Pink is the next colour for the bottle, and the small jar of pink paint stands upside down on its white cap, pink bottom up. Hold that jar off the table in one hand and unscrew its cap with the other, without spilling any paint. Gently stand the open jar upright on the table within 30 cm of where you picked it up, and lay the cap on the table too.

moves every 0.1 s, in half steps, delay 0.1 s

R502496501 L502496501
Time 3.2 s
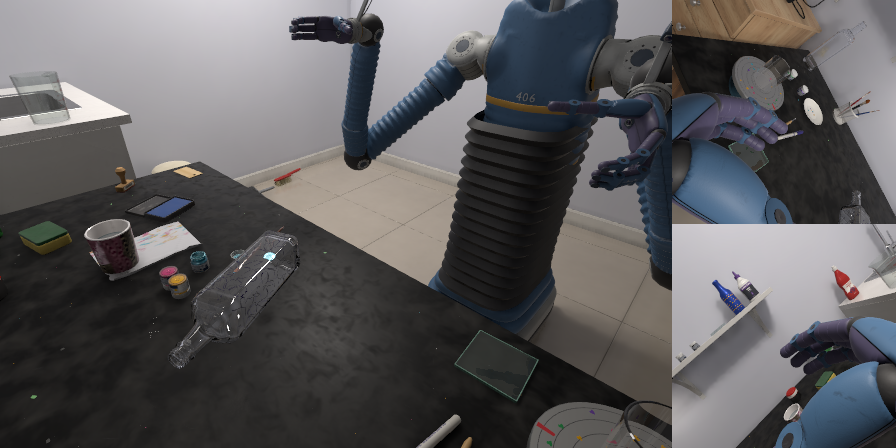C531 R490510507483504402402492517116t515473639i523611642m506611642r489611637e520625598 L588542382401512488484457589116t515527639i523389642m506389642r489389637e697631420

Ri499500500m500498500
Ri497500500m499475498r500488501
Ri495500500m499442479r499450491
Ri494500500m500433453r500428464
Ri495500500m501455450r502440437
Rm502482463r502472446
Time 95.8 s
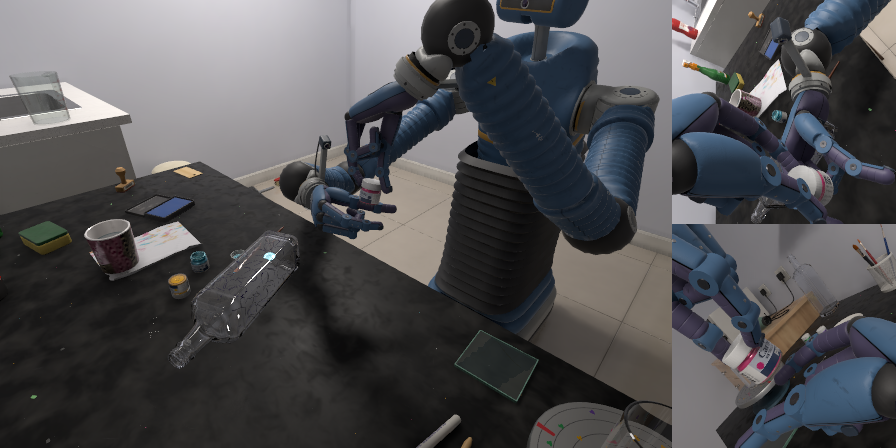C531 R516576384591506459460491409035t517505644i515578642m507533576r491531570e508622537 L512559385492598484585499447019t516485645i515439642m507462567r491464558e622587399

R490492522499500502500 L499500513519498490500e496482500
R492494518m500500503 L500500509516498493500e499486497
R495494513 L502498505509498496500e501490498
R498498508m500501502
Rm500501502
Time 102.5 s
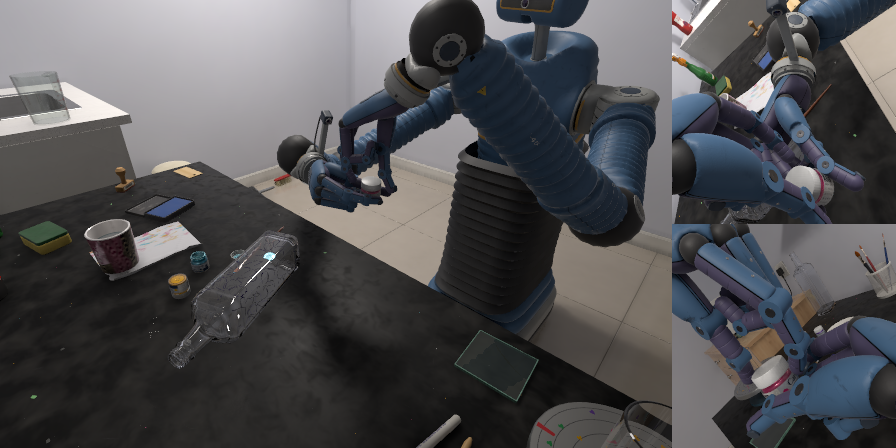C531 R516569391590515460461492408013t516525645i516568642m506538572r491535558e502615542 L512561388500600500585500448035t515494644i515425642m506464575r491468569e622583398

Rm500500496 L504464500500508509500t500501500i500498500r500500501
L510466499495522525500t500503500i500497500m500500502
L516480495493538542500
L519494490495544550500m500501502
R503496499 L518496489494546552500
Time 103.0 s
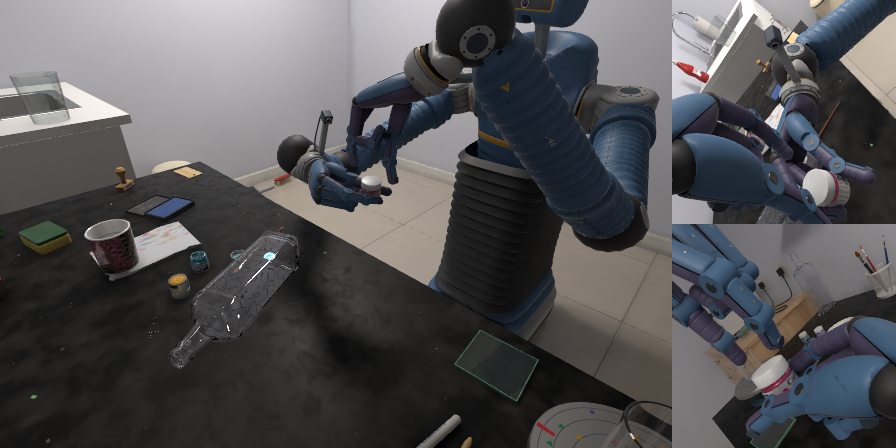C531 R516569391590515460461492408013t517525645i516568642m506538569r491535558e502615542 L513555387478597499571515432039t515497644i515421642m506464578r491468570e625585397

L517496491494546552500
L517496491494546552500m500501501
R501496503498500499500 L515498490495546550500
R501498503497498498500 L514500487493546549500
R501498503495498497500 L511506488492546551500
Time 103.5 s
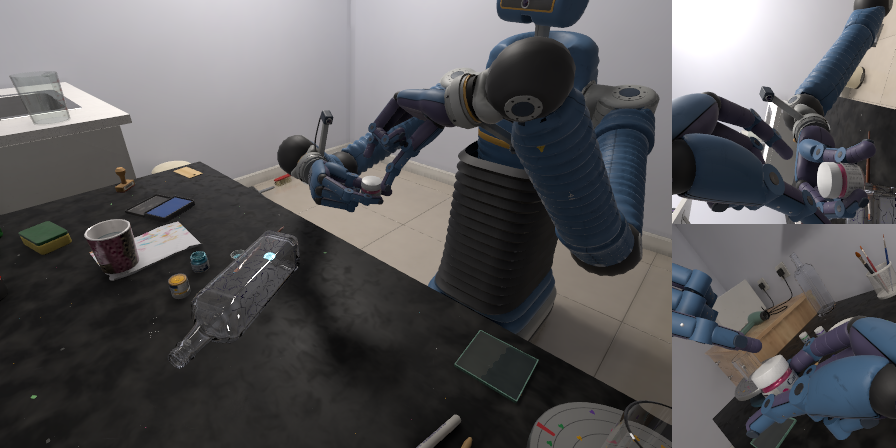C531 R516569391591514460461492408013t517525645i516568642m506538569r491535558e503615542 L515554385437577513524534409039t515497644i515420642m506465580r491468570e629600398

R502496501493500496500 L510512490494546552500
R502496501493500496500 L508518491494546552500e495516509
R502498501495500497500 L509520489492546551500e500500500
R502498501495500497500 L507522488493546549500e498484495
R501494503494498499500 L506520490493546549500e501468487
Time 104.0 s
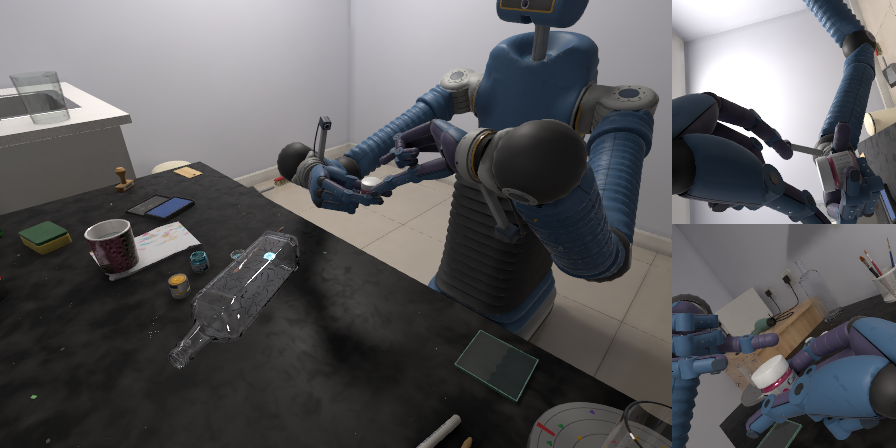C531 R516569390591509460461488409013t517525645i516568642m506538569r491535558e505619541 L517557383419542541468526409039t515497644i515420642m506466580r491468570e628606400

R501496503494498499500 L504520489493544549500e502452480
R502496501495500497500 L501516489494542547500e491442488
L501510494494532536500e490440490
R501496503498500499500 L501506498495522525500e506436481
L503502499495516520500e520424468
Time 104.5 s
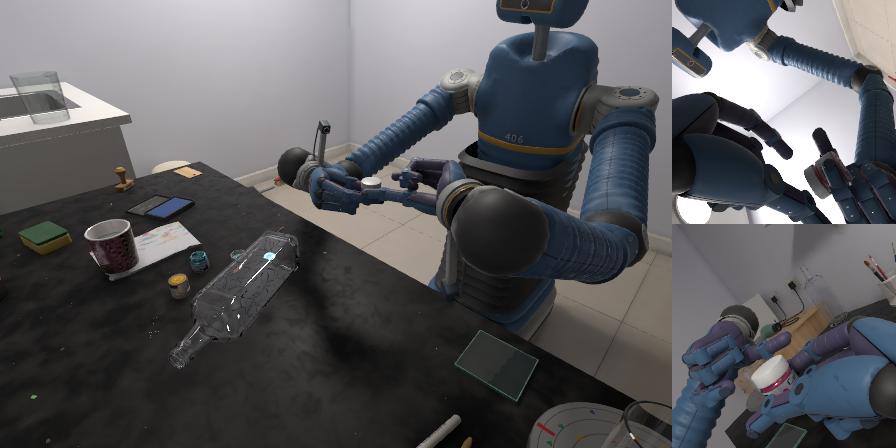C531 R516569390591506460461485409013t516525645i516568642m506538569r491535558e507622540 L517560381428513568432501427039t515497644i515420642m506466580r491468570e628595397

R501498503498500499500 L504502497498510512500e515434474
L502500497498504503500
L500498500
hold
hold
